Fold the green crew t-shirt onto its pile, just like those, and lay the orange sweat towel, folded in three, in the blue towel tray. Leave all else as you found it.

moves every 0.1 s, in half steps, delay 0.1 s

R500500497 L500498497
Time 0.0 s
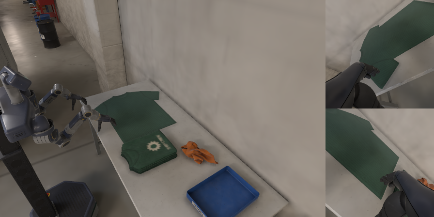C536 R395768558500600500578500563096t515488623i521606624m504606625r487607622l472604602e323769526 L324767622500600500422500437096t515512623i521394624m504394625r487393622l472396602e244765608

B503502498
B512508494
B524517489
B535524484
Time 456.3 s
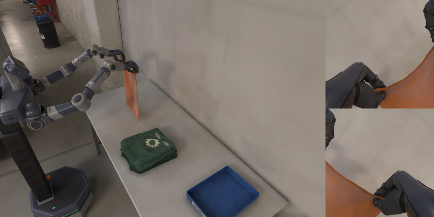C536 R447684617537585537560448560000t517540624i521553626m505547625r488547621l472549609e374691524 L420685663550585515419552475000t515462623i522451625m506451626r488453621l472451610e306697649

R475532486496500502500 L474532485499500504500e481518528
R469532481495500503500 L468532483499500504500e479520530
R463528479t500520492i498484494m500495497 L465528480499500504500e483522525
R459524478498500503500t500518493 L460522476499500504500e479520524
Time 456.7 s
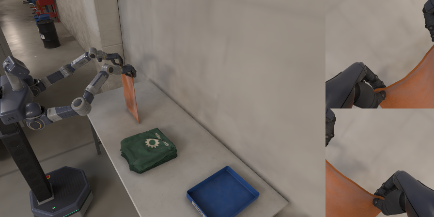C536 R440692613535587535561451562000t516540624i520553626m504546625r488547621l472549609e376693515 L413693659547587515417549474000t515462623i522451625m506451626r488453621l472451610e301701656

R456520475496500505500 L457518474499500504500
R454516474t501521491i500483493m500495497 L455516473496500505500
R454514474498500503500t501516494i501485495m500496498e503520470 L454516474496500505500
R455516473498500503500e502518471 L456516475499500504500
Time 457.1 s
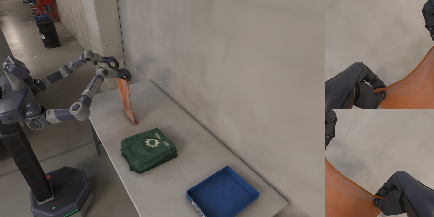C536 R431696608533588533563453562000t517540624i519554627m503546625r488547621l472549609e376695506 L403696653545588514416547473000t515462623i522451625m506451626r488453621l472451610e296705661

R457520474498500503500t502519492i503483494m501496498 L459520475499500504500
R460522476496498505500t500523490i499481493m501494497 L460524476499500504500
R460524479496498505500t500522491i498482493 L462524478499502504500
R462530480498500503500t499519492i496485494m501495497 L463528479498502506500e482512514
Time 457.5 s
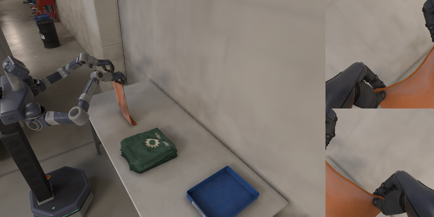C536 R423701603531590531563456564000t518540624i527550626m503546625r488547621l472549609e376698499 L396701648543589513415545474000t515462623i522451625m506451626r488453621l472451610e291708665

R465534480496500502500t499517494i493489496 L463532479498500506500
R466534478495500503500 L465536480499500504500
R465534480496500505500 L466536478499500504500
R466536481498500503500i496487495e496512476 L466534481499500504500
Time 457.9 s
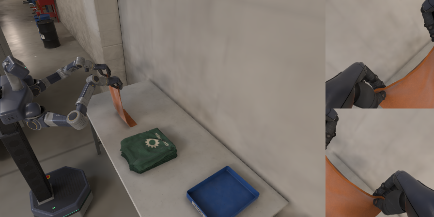C536 R415710598529591529565459564000t516541624i523552626m504547625r488547621l472549609e375701493 L388710643539591512413541473000t515462623i522451625m506451626r488453621l472451610e287712668

R466536481498500503500e494508478 L465536480498500506500
R465536480496500505500m501495498e494510478 L465536480
R466534478 L466536478499500504500
R466534481496500502500 L468534480499500504500
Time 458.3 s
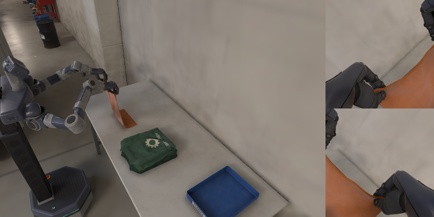C536 R408718594527592527565462565000t515541624i522552626m504547625r488547621l472549609e373703487 L381718639537592512412538473000t515462623i522451625m506451626r488453621l472451610e284717669

R466534481496500502500 L466534481499500504500e484516508
R466536481498500503500 L466534481498500503500e481514508
R466536481498500503500 L466536481496500505500
R465534480498500503500 L468536480499500504500
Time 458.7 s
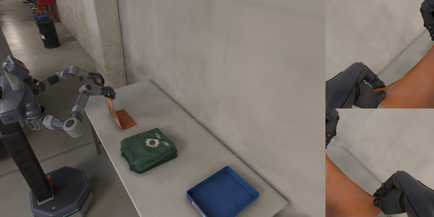C536 R402725590526593525566464566000t516541624i522552626m504547625r488547621l472549609e372706483 L375725635534593510411536472000t515462623i522451625m506451626r488453621l472451610e280721671

R468536480498500503500 L468536480499500504500
R471532482496500502500 L471530482499500504500
R474528485496500502500e494504488 L473528486
R477522487498500503500 L477524487500500503500
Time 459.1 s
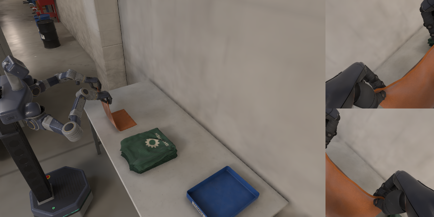C536 R396733586524594523567466567000t516541624i522552626m504547625r488547621l472549609e371709479 L368733632532594510410534472000t515462623i522451625m506451626r488453621l472451610e278725671

R482516491 L482518491
R491508495 L489508494499500502500
R496502499
hold
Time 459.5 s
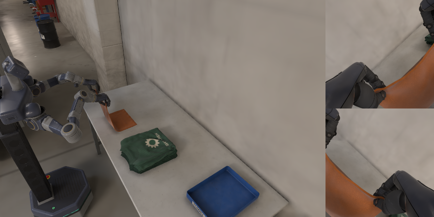C536 R394735585523595523567467567000t516541624i522552626m504547625r488547621l472549609e370710478 L366735630531595510410532472000t515462623i522451625m506451626r488453621l472451610e277727671

hold
hold
R498498499
R500498500 L499496502
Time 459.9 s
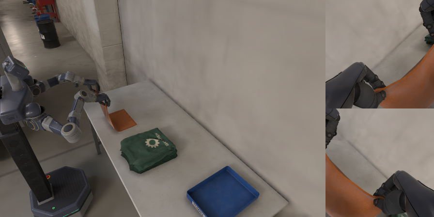C536 R394735585523595523567468567000t516541624i522552626m504547625r488547621l472549609e370710478 L366735630531595510410532472000t515462623i522451625m506451626r488453621l472451610e277727671

hold
hold
hold
hold
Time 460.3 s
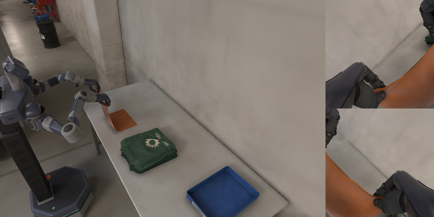C536 R394735585523595523567468567000t516541624i522552626m504547625r488547621l472549609e370710478 L366735631531595510410532472000t515462623i522451625m506451626r488453621l472451610e277727671

hold
hold
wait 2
R492504497 L492506497e497498500
R488512493499500502500 L488512493499500502500e492500504
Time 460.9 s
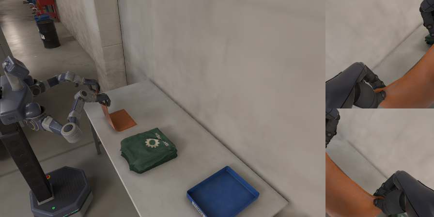C536 R393736585523595523567468567000t516541624i522552626m504547625r488547621l472549609e370710478 L366736630531595509410532472000t515462623i522451625m506451626r488453621l472451610e277726672

R481520488498500503500 L480518490
R477524487 L477524487499502504500
R474528485496500502500 L475528486
R474532485496500502500 L474532485499500504500
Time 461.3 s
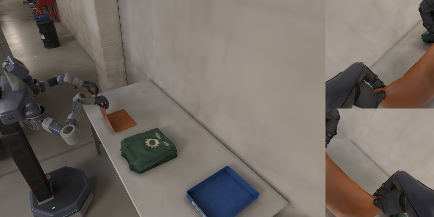C536 R389741582521595521567470567000t516541624i522552626m504547625r488547621l472549609e369713476 L362741628529595509409530472000t515462623i522451625m506451626r488453621l472451610e275729672

R474532485498500503500 L474532485499498504500
R474532485498500503500e496508489 L474534485499500504500
R474532485495500503500e495508491 L475534486499500504500
R475534486e495514493 L474534485498500506500
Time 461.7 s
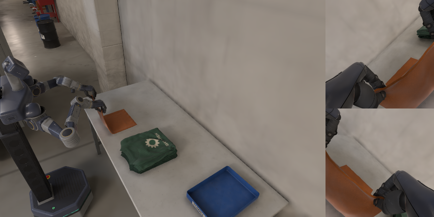C536 R384748579519596519568473568000t516541624i522552626m504547625r488547621l472549609e368715473 L356749624526596508408527472000t515462623i522451625m506451626r488453621l472451610e273733672

R477534487498500503500 L475532486
R475534486498500503500 L475534486499500504500
R474536485496500505500 L474536485498500506500
R473536486493500505500 L474536485498500506500
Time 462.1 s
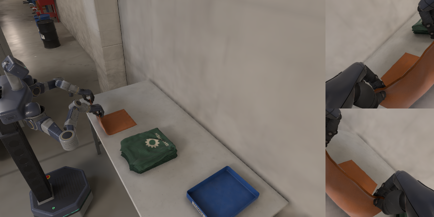C536 R379756576516597517569476569000t516541624i522552626m504547626r488547621l472549609e366720471 L351756621522597506407523471000t515462623i522451625m506451626r488453621l472451610e271737671

R471536485493500505500 L474536485499500507500e494512501
R474538485495500503500e495514493 L473538486499500507500e493512499
R475538486496500505500e495512493 L475536486498500506500e490516497
R480534490496500505500 L481536488498500506500e490516497
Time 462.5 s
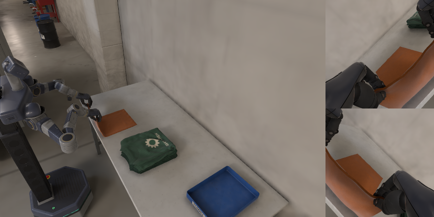C536 R373766572512598513570482570000t516541624i522552626m504547626r488547621l472549609e365723470 L345766618517598505406518471000t515462623i522451625m506451626r488453621l472451610e269741670

R491532495495500503500 L491532495498500506500
R502528501495500503500 L502528501498500506500
R517524511495500503500 L517526511498500506500
R531524519495500506500 L531522519498500506500
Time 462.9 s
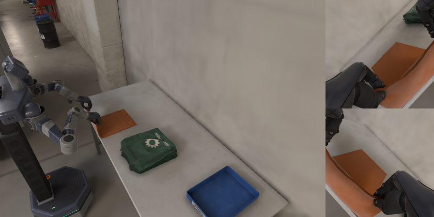C536 R374771573510599509570486570000t516541624i522552626m504547626r488547621l472549609e366726472 L346771618513599504405514471000t515462623i522451625m506451626r488453621l472451610e268743669

R536522523496500505500 L536522523498500506500
R536520523496500505500t501518493i498485494m500495497 L536522523498500506500
R534522522495500503500t501517493i498486494e515496527 L532522520498500506500e514496498
R531522519495500503500 L531522519498500506500e513494500
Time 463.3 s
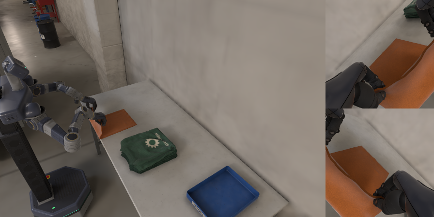C536 R382777578506600506570492571000t517541624i525552626m503547626r488547621l472549609e369726477 L354777623508600502405508470000t515462623i522450625m506451626r488453621l472451610e270744669

R529524518496500505500 L531524519498500506500
R529526518496500505500t500516494i495486495 L529524518498500506500
R528526517495500503500 L528526517498500506500
R526528515493500505500 L526528515499500507500
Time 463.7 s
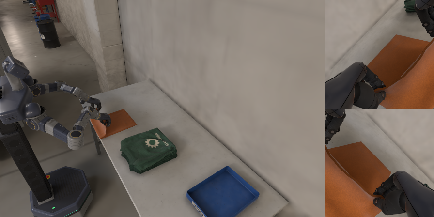C536 R388783582502600502570497571000t515541624i522553626m503547625r488547621l472549609e371727483 L361783627503600500405503470000t515462623i522450625m506451626r488453621l472451610e273744668

R526532515493500505500 L523532516498500509500
R523534516495500506500 L523534516497500508500
R519536512495500506500t502518493i498484494e509504530 L520536513497500508500
R515536510493500505500t502516494i499485495 L515536510498500509500e516500492
